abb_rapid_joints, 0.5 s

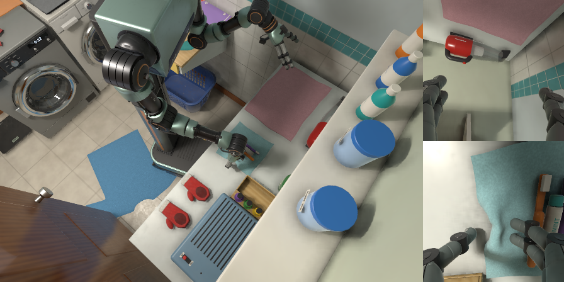R joints 0 -6 87 -3 -86 -70, 422 -189 888, 2 4 -100, 34 94 5, 45, tips 0 -32 145, 12 31 146, -12 30 146. L joints -1 1 136 0 -86 -89, 517 241 1215, 76 0 -65, -1 100 0, 126, tips 0 73 146, 12 -72 147, -12 -72 147. Torso joints 938. Base. Camera 433 -559 2033, -12 35 -93, 94 33 0
T_ROB_R: MoveAbsJ [0.2,-5.9,86.8,-3.3,-85.5,-70.2], vmax, fine, tool0;
T_ROB_R: g_MoveTo 45.3;
T_ROB_R: Set_thumb [0.0,-32.0,145.2];
T_ROB_R: Set_index [11.5,30.7,146.5];
T_ROB_R: Set_middle [-11.5,30.1,146.4];
T_ROB_L: MoveAbsJ [-1.4,1.0,136.4,0.5,-85.7,-89.0], vmax, fine, tool0;
T_ROB_L: g_MoveTo 126.1;
T_ROB_L: Set_thumb [0.0,72.8,146.2];
T_ROB_L: Set_index [11.5,-72.3,147.2];
T_ROB_L: Set_middle [-11.5,-72.3,147.2];
Set_torso [938.4];
Set_base [0.0,0.0,0.0];

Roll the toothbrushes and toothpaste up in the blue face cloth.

T_ROB_R: MoveAbsJ [-4.4,-3.9,101.8,-2.7,-91.7,-74.3], vmax, fine, tool0;
T_ROB_R: g_MoveTo 45.4;
T_ROB_R: Set_thumb [0.0,-32.1,145.2];
T_ROB_R: Set_index [11.5,31.0,146.8];
T_ROB_R: Set_middle [-11.5,31.1,146.1];
T_ROB_L: MoveAbsJ [-6.1,1.4,137.7,0.7,-88.2,-88.7], vmax, fine, tool0;
T_ROB_L: g_MoveTo 114.5;
T_ROB_L: Set_thumb [0.0,68.1,145.3];
T_ROB_L: Set_index [11.5,-65.1,146.6];
T_ROB_L: Set_middle [-11.5,-65.1,146.6];
Set_base [0.0,-0.1,0.0];
